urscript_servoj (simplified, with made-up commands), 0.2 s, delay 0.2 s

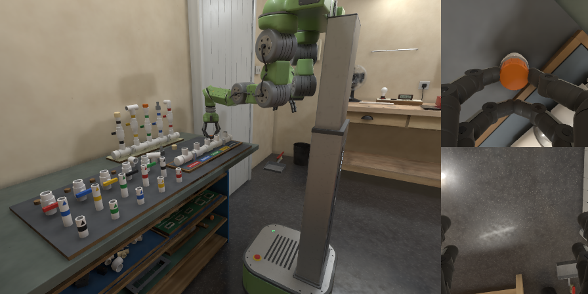R joints 62 -24 87 53 110 159 57, 260 -543 164, 0 0 -100, 99 -16 0, 126, tips 18 -74 147, 18 74 147, -18 74 147, -18 -74 147. L joints -24 2 74 17 37 -112 98, 524 -4 57, 1 -1 -100, -80 -61 -1, 22, tips 18 18 145, 18 -20 146, -18 -5 141, -18 5 141. Torso joints 719. Base. Camera -232 1053 417, 52 -80 -31, -84 -54 -2
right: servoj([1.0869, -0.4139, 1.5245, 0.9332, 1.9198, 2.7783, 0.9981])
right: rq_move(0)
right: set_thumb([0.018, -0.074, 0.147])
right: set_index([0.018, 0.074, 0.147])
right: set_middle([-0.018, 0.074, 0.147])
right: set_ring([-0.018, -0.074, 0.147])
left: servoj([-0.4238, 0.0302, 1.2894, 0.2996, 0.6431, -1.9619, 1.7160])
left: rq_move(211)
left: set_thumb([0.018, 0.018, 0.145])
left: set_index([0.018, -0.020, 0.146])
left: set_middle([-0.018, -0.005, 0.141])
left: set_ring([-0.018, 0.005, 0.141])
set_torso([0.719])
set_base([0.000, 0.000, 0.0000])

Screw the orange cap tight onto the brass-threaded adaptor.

right: servoj([1.0853, -0.4120, 1.5256, 0.9301, 1.9181, 2.7794, 0.9984])
left: servoj([-0.4024, 0.1075, 1.1378, 0.3917, 0.6645, -2.0021, 0.8200])
left: rq_move(241)
left: set_thumb([0.018, -0.014, 0.127])
left: set_index([0.018, 0.027, 0.116])
left: set_middle([-0.018, 0.024, 0.121])
left: set_ring([-0.018, -0.024, 0.121])
